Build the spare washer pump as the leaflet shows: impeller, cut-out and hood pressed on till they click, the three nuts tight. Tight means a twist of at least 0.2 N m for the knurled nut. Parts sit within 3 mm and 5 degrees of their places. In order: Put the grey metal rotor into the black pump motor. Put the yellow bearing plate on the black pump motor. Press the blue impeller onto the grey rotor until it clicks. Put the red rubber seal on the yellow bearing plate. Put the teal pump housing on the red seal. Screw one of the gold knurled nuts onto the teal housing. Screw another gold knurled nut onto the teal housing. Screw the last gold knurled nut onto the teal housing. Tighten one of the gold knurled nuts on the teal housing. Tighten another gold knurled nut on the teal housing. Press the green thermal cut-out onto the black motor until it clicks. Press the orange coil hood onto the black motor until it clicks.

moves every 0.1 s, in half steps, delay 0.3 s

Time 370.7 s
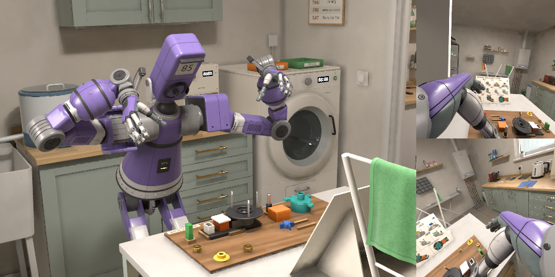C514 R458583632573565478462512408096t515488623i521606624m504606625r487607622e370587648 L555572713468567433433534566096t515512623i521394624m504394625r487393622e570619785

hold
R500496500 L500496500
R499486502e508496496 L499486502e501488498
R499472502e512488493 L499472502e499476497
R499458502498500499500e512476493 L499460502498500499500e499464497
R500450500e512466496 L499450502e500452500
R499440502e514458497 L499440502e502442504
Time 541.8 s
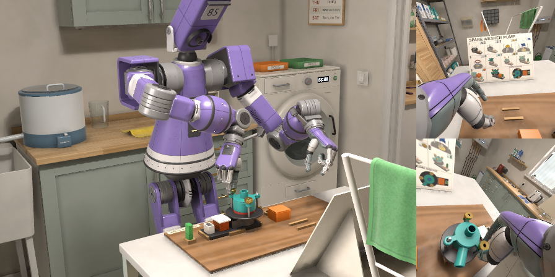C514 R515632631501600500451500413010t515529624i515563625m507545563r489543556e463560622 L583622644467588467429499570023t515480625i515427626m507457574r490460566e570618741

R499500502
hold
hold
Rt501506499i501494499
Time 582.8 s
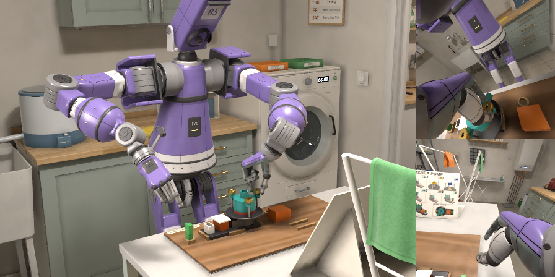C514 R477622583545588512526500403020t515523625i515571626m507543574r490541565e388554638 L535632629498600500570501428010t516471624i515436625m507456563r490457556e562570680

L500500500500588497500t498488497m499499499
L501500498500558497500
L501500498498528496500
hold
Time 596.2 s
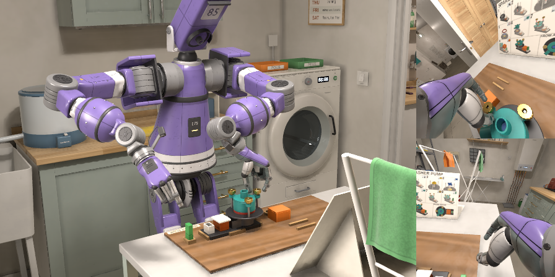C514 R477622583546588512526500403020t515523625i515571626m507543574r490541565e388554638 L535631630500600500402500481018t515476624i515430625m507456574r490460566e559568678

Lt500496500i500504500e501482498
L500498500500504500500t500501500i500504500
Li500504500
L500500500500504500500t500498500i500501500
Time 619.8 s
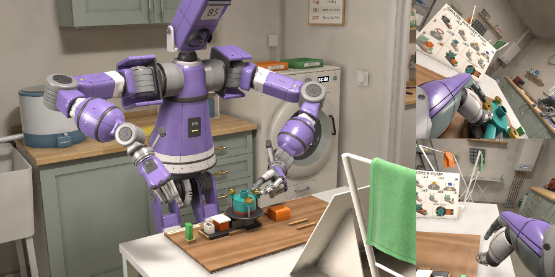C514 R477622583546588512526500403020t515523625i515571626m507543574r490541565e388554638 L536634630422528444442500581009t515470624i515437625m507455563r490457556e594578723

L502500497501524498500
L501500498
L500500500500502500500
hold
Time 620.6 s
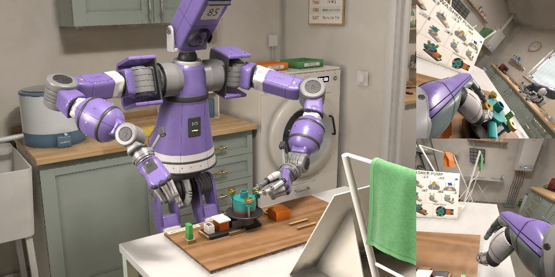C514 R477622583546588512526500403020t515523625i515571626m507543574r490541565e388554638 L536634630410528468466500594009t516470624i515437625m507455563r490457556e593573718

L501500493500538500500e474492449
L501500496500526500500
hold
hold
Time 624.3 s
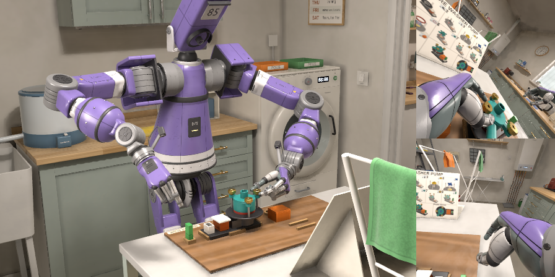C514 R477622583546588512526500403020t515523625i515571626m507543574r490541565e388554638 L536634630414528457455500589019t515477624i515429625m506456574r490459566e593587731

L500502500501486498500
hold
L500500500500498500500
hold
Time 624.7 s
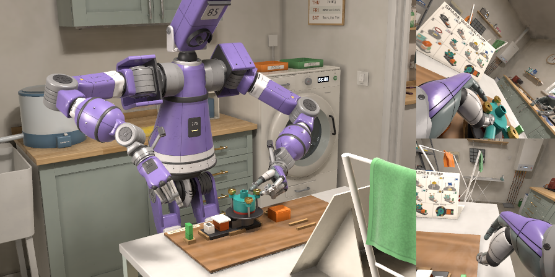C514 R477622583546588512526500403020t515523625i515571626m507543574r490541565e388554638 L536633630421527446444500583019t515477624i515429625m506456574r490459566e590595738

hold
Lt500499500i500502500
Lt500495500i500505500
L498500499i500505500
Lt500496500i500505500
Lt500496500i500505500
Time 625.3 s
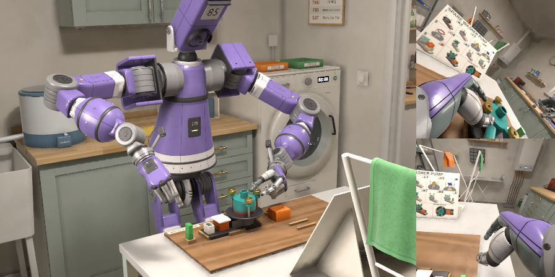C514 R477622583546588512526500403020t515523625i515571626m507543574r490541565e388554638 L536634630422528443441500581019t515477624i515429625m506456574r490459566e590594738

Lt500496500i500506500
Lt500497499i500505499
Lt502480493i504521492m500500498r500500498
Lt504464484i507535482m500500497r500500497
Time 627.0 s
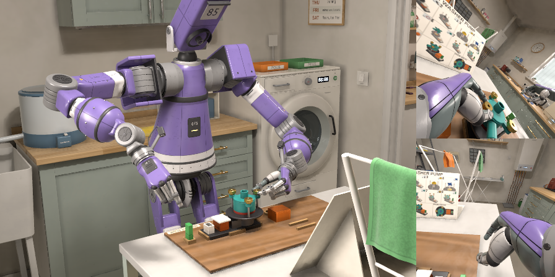C514 R477622583546588512526500403020t515523625i515571626m507543574r490541565e388554638 L536634629410528466465500594008t516470624i516437625m506456565r490458557e577611742

hold
hold
L501500498500516500500
L501500496500532500500
L502500494500540500500
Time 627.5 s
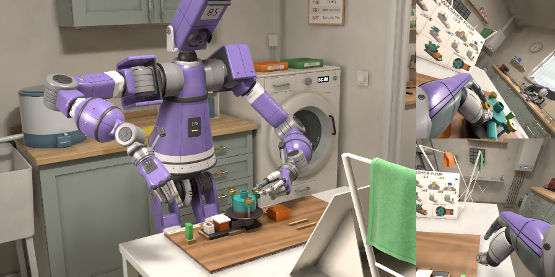C514 R477622583546588512526500403020t515523625i515571626m507543574r490541565e388554638 L536634630410528466465500594009t516469624i516437625m506455562r489457556e577612742

L502500494500538500500
L501498496500526500500
hold
hold
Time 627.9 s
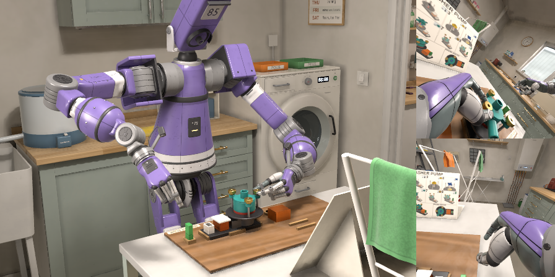C514 R477622583546588512526500403020t515523625i515571626m507543574r490541565e388554638 L536634629406527482481500598009t516469624i515436625m506455562r489457556e575613735

hold
hold
R507496508500498497500 Lt502468486i506533484
R514492518502496491500 Lt501488497i502512497
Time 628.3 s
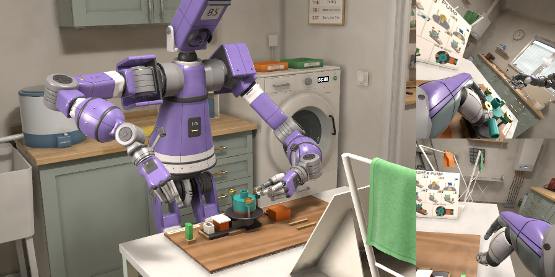C514 R477622583546588512526500403020t515523625i515571626m507543574r490541565e388554638 L536634629404527492492501600009t516469624i515437625m506455562r489457556e575612730

R526490535504492485500 Lt500501500i500499500
R537488550506488479500 Li500498500
R549492564510484475500 L500492503t500501500i500498500
R557498573512480469500 L502482501t500501500i500498500
R560502575513480467500 L508460503502498497500t500506500i500496500m500501502r500501502
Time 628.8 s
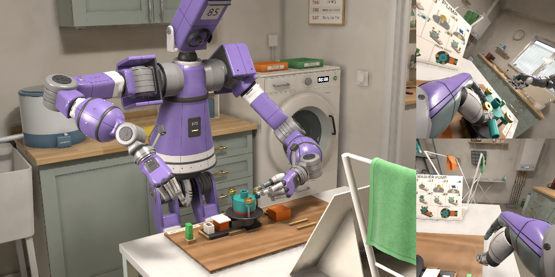C514 R480620586550585514529499404020t515523625i515571626m507543574r490541565e387554639 L536634629404527492492501600011t516471625i515436625m506455562r489457556e575612730

R560504575516480467500 L519444508505492491500t500511500i500489500m500501506r500501505
R562504577518480468500 L540446514509484482500t500515500i500485500
R560506575516482470500 L558464523514476473500t499516500i500483500m500500506r501501506e564430548
R562506577518482468500 L575480528516470464500t499513500i500488500m500500506r501501505e567416558
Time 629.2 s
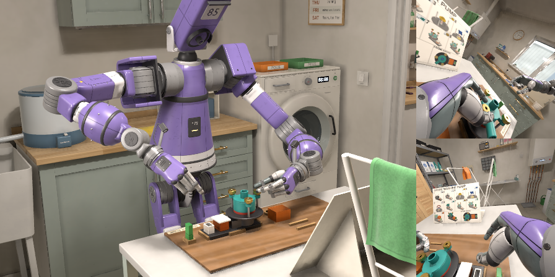C514 R491619601563573527540499408020t515523625i515571626m507543574r490541565e388557638 L537630630404528492492500600015t516473624i515432625m506455563r489457556e577610731

R559508574519482469500 L582490532518466461500i500494500m500500505r501501504
R555514566518482474500 L586492532519462459500t500503500m500500504r500501503
R547524557515484478500 L589492532518460458500
R532534538511490486500 L588494531518462458500
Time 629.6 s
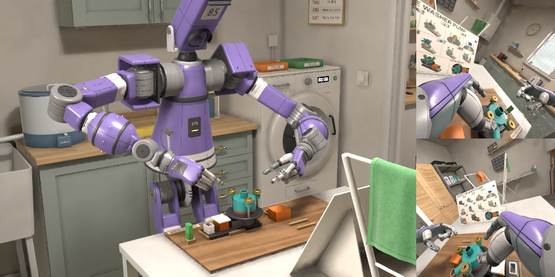C514 R502619615571556542551500414020t515523625i515571626m507543574r490541565e392563635 L546622632411543483479495598038t515489625i515415626m506456569r490459562e589597740

R519540525507494491500 L586494530521462458500
R508530509 L577494525518464461500
R502520501 L568496520516468467500
L549498516511478476500
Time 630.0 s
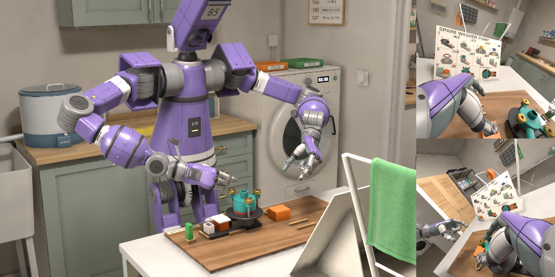C514 R514623629574536557561500421020t515523625i515571626m507543574r490541565e400570630 L567622639438571468449494586045t515494625i515412626m506456574r490460566e596583750

L531500509507486485500
R500500500 L513500506503494492500
hold
L500500500
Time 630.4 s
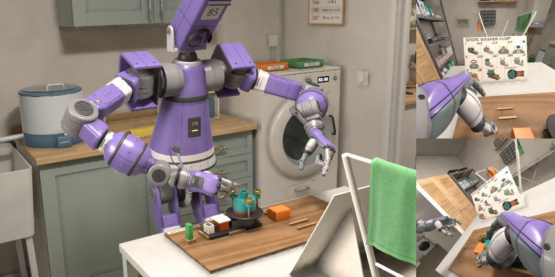C514 R515627630574534558562500422020t515523625i515571626m507543574r490541565e403572630 L582622644463587466431499572045t515494625i515412626m506456574r490460566e597580753

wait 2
R500504500
R500508500
R500520500
R500526500
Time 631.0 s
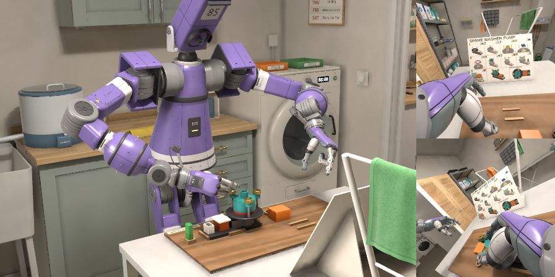C514 R515627630574534558562500421020t515523625i515571626m507543574r490541565e403572630 L583622645467588467429500570045t515494625i515412626m506456574r490460566e597580753

R500526500
R500520500
hold
hold
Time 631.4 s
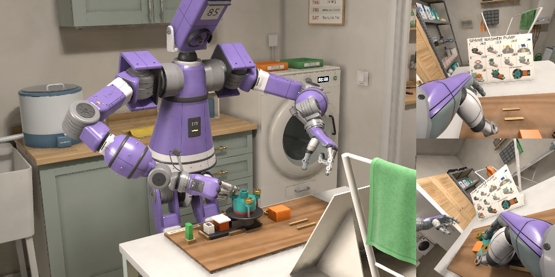C514 R514631630574534558562500421020t515523625i515571626m507543574r490541565e404574630 L583622645467588467429500570045t515494625i515412626m506456574r490460566e597580753

hold
hold
hold
Rt500506500i500494500
hold
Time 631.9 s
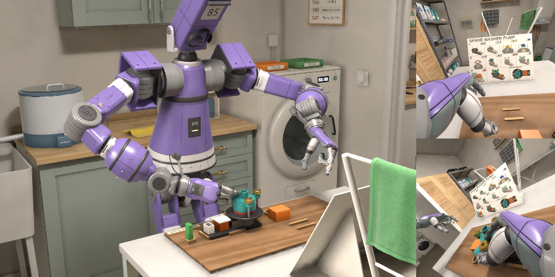C514 R514633630574534558562500421020t515523625i515571626m507543574r490541565e405576629 L583622644467588467429500570045t515494625i515412626m506456574r490460566e597580753

Ri500494500
Rt500505500i500494500
Rt500505500i500499500
Rt500507498i501491498
Rt502524491i504475490m500501498r500500498
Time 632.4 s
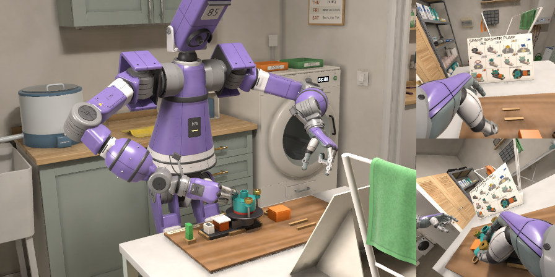C514 R514633630574534558562500421012t515528625i515566626m507543574r490541565e405576629 L583622644467588467429500570045t515494625i515412626m506456574r490460566e597580753

Rt505538481i508461479m500500497r500500497
R500500500500508500500t505542478i509457475m500500497
R500500500500518500500m500500497r500500497
R497500500500526500500t506542478m500500497r500500497
R498498503500528500500m500500497
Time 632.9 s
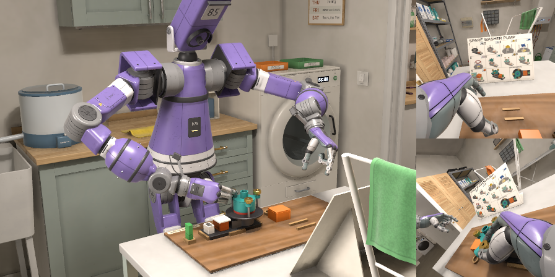C514 R515633630574534558562500421008t515531624i515563625m507544571r490541563e405576629 L583622645467588467429500570045t515494625i515412626m506456574r490460566e597580753

R498498503500528500500m500500497r500501497
R498500503498528499500
R498500503498532499500i509457475m500500497r500501497
R499500504500538500500
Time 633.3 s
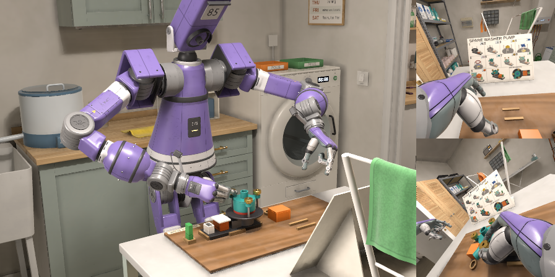C514 R514633631583534545548500412007t515531624i516564625m507544568r490541560e399583636 L583622645467588467429500570045t515494625i515412626m506456574r490460566e597580753

R499500504500542500500m500500497r500501498
R498502506500542500500
R498502503500530500500
Rm499501499
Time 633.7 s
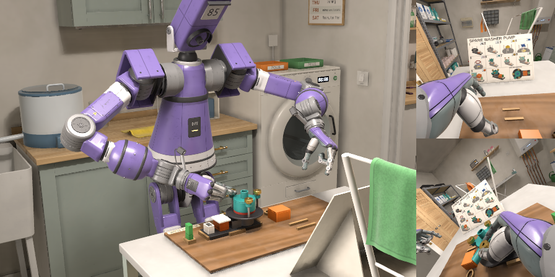C514 R514633631591534524526500403007t515531624i515564625m507544565r490542557e399585637 L583622645467588467429500570045t515494625i515412626m506456574r490460566e597580753

hold
hold
hold
R500500500500514500500
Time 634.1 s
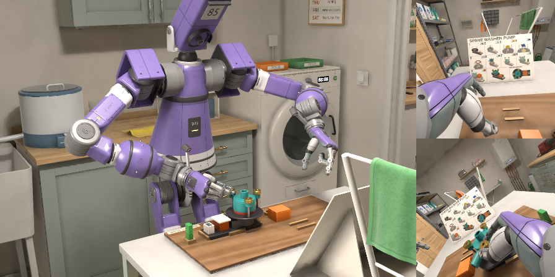C514 R514633631594534509509500400008t515531624i515564625m507544563r490543556e401589637 L583622645467588467429500570045t515494625i515412626m506456574r490460566e597580753

R499500502500526500500
R500500503500532500500
R500500503500532500500
R500500503500532500500
R500500503500532500500
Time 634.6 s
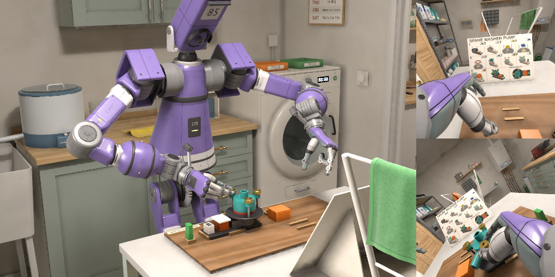C514 R514633631594534501501500400008t515531624i515564625m506545563r490543556e403592638 L583622645467588467429500570045t515494625i515412626m506456574r490460566e597580753

R499500502500522500500
hold
hold
hold
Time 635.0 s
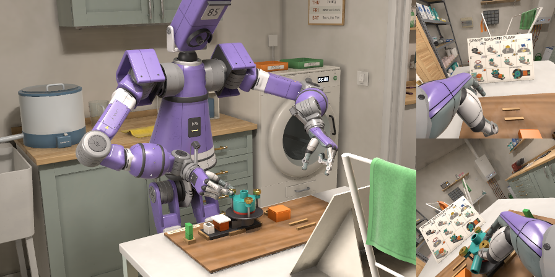C514 R514633632592535481479500402008t515531624i515564625m506545563r490543556e410600639 L583622645467588467429500570045t515494625i515412626m506456574r490460566e597580753

hold
Rt503523492i504476491
Rt500499500i500499500
Ri500501500
Rt500499500i500502500
Rt500500499i500502500
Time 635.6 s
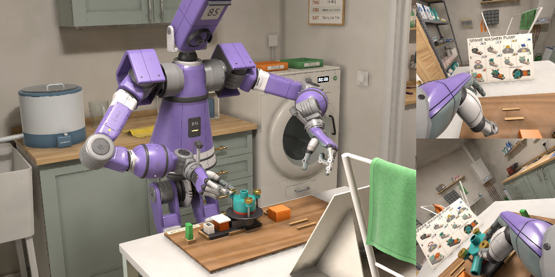C514 R514633632591535477475500403009t515531624i515564625m506545562r490543556e411602640 L583622645467588467429500570045t515494625i515412626m506456574r490460566e597580753

Rt500499500i500503500
Rt500493500i500506500m500499504r500499504
Rt500493500i500504500m500498507r500499505
Rt500495500i500502500m500499509r500499505
Rt501500500r500499505
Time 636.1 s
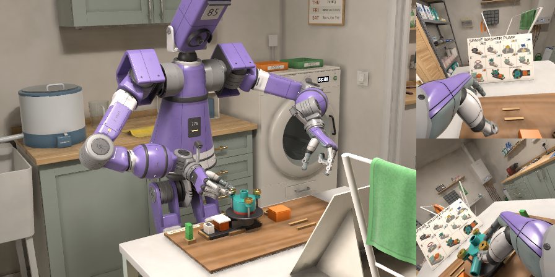C514 R514633631591535477475500403014t515527624i515567626m506545563r490543556e411602640 L583622645467588467429500570045t515494625i515412626m506456574r490460566e597580753

R501500498500492500500t500502500m500500502r500499505
R501500496500476500500m500500502r500499504e477466487
R498500493498466499500m500500502
R498500493500462500500
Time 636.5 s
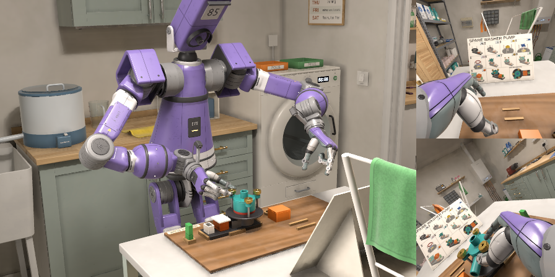C514 R514633631591535477475500403021t515521624i515571626m506543571r490541562e411602640 L583622644467588467429500570045t515494625i515412626m506456574r490460566e597580753

R498500493500460500500m500501502
R499498492500460500500
R499500492500462500500
R501500493500462500500
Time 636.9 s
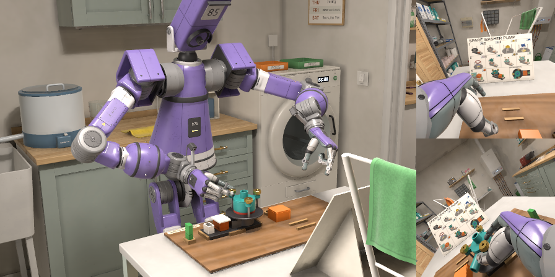C514 R514633631594534495495500400019t515523624i515571626m506543573r490540566e405594638 L583622644467588467429500570045t515494625i515412626m506456574r490460566e597580753

R501498493500462500500
R502498494500460500500
R501498496500464500500
R501502496502470501500
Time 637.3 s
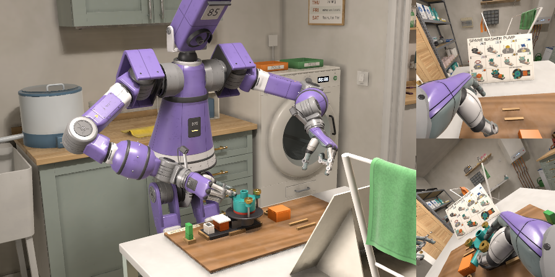C514 R515633631592534521522500402019t515523624i515571626m506543574r490540566e399587637 L583622644467588467429500570045t515494625i515412626m506456574r490460566e597580753

R501500496500476500500e502496497
R501502496500480500500
R501500498500486500500
R500502500
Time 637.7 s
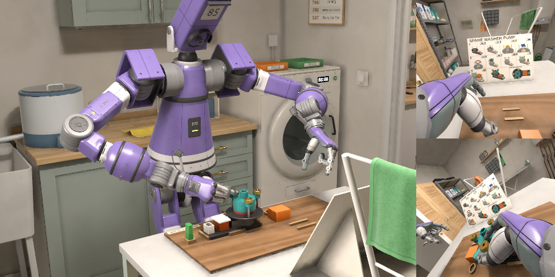C514 R515633631584534543545500411019t515523624i515571626m506544574r490540566e397585638 L583622644467588467429500570045t515494625i515412626m506456574r490460566e597580753

hold
hold
hold
hold
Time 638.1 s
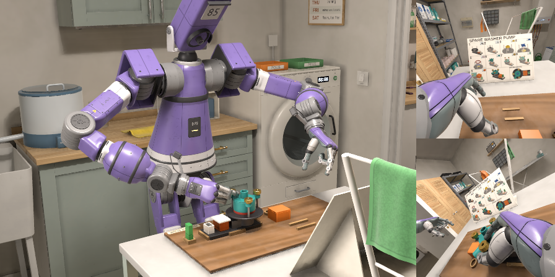C514 R514633630579534551554500416019t515523624i515571626m506544574r490540566e399583635 L583622644467588467429500570045t515494625i515412626m506456574r490460566e597580753

Rt500505500i500494500
hold
R500498503i500494500
Rt500504500i500494500
Rt500504500i500498499
R500500500t500504500
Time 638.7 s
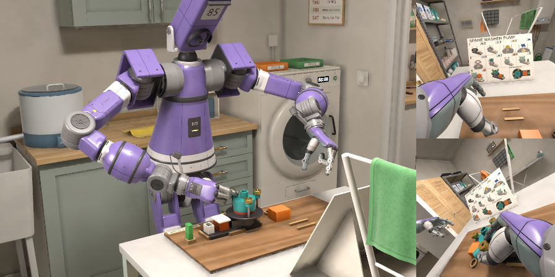C514 R514633630579534551554500416014t515526624i515567626m506544574r490540566e399583635 L583622644467588467429500570045t515494625i515412626m506456574r490460566e597580753

Rt502515495i503481494m500500499r500500499
Rt503530487i506466485m500500497r500500497
Rt505542478i509455475
Ri509457475m500500497r500500497
